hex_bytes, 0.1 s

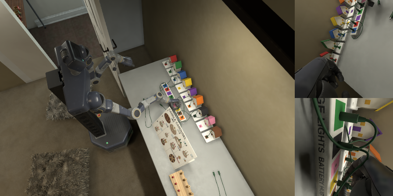R 235 1562 660, 48 54 -69, 82 1 58, 1, tips 18 34 106, 19 57 108, 6 44 65, -10 42 58, -21 41 53. L -213 1416 1042, 5 94 34, -99 0 15, 11, tips 17 -28 106, 18 -65 108, 6 -43 75, -10 -40 66, -22 -39 60. Base. Camera 1607, -3 89 45, 100 3 0

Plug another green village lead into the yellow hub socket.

800800800800800800FFF8008008008007F380080080F7FC80180E7F37FB7FF7F2800800800800800800E24800800800800800800800800800800800800800800800800800800
